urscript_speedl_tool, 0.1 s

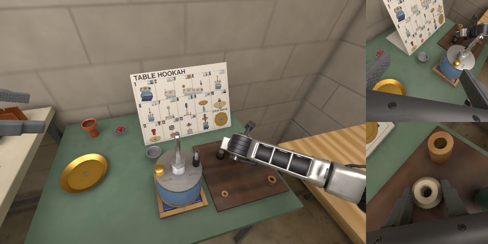R 216 539 417, 24 79 56, 92 0 -40, 43. L -290 193 237, 58 57 58, 71 0 -71, 110. Base. Head 0 43. Camera 559, 0 68 73, 100 0 0

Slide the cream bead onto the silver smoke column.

speedl(in_tool([0.051, -0.005, -0.072, 0.31, -0.01, -0.42]), a=5) # right
rq_move(178) # right
speedl(in_tool([0.000, 0.000, 0.000, 0.00, 0.00, 0.00]), a=5) # left
rq_move(0) # left
set_base([0.000, 0.000, 0.00])
set_head([0.00, 0.00])
